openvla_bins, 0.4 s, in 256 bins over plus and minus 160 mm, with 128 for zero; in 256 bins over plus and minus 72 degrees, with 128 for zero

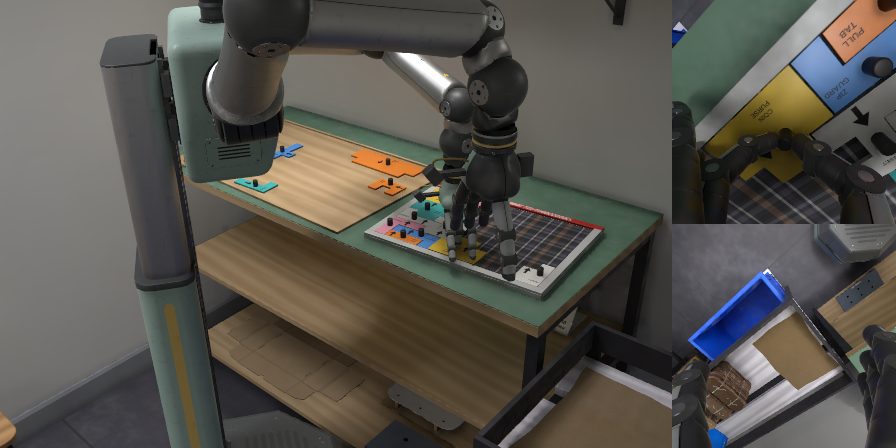R 219 26 1046, 5 88 48, -20 -46 86, 126, tips 0 -75 145, 23 74 147, 0 74 147, -23 74 147. L 271 33 1651, 5 90 44, -6 -44 90, 7, tips 0 14 144, 23 -85 143, 0 -11 146, -23 -78 145. Base. Camera 873, -5 -88 -48

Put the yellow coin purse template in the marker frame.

128 128 128 128 128 128 255 128 128 128 128 128 128 128 128 128 128 128 128 128 129 129 128 128 128 0 128 135 132 128 130 129 128 116 137 128 128 128 128 128 128
